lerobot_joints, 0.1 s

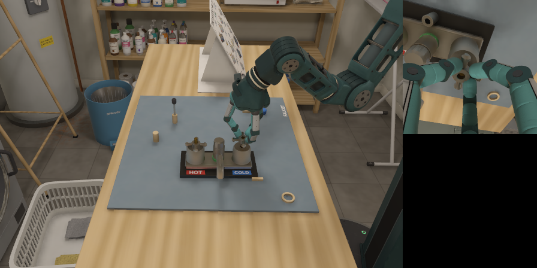R joints -37 22 108 -22 -95 -151, 458 233 113, 0 2 -100, -100 2 0, 14, tips 0 -19 152, 7 4 147, -16 9 152. Torso joints 774. Base. Camera 390 1001 680, 19 -78 -60, -97 -25 1
{"j1.pos": -36.7, "j2.pos": 21.7, "j3.pos": 107.8, "j4.pos": -22.4, "j5.pos": -95.1, "j6.pos": -150.9, "grip.pos": 10, "thumb_x.pos": 0.0, "thumb_y.pos": -19.2, "thumb_z.pos": 151.6, "index_x.pos": 7.1, "index_y.pos": 4.1, "index_z.pos": 147.4, "middle_x.pos": -16.5, "middle_y.pos": 9.5, "middle_z.pos": 152.1, "t1.pos": 774.0, "forward.pos": 0.0, "left.pos": 0.0, "turn_left.pos": 0.0}

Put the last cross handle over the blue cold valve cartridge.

{"j1.pos": -36.8, "j2.pos": 20.3, "j3.pos": 106.0, "j4.pos": -22.3, "j5.pos": -92.1, "j6.pos": -149.6, "grip.pos": 0, "thumb_x.pos": 0.0, "thumb_y.pos": -15.2, "thumb_z.pos": 150.1, "index_x.pos": 6.9, "index_y.pos": 3.7, "index_z.pos": 147.2, "middle_x.pos": -11.0, "middle_y.pos": 6.0, "middle_z.pos": 149.6, "t1.pos": 774.0, "forward.pos": 0.0, "left.pos": 0.0, "turn_left.pos": 0.0}
